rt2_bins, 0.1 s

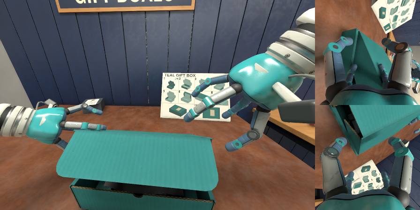R 369 -115 225, 40 42 -82, 79 30 54, 115, tips 0 -65 123, 65 0 123, 0 64 123, -64 0 123. L 431 187 147, 54 -67 -51, 66 -4 75, 86, tips 0 49 123, 50 0 123, 0 -50 123, -50 0 123. Base. Head 0 22. Camera 169 0 330, 93 0 -37, 0 -100 0

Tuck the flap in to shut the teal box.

0 124 133 131 120 133 131 21 128 128 128 128 128 128 128 128 128 128 128 128 128 128 128 128 128 128 82 128 128 128 128 128 128 128 128 128 128 128 128 128 128 128 128 128
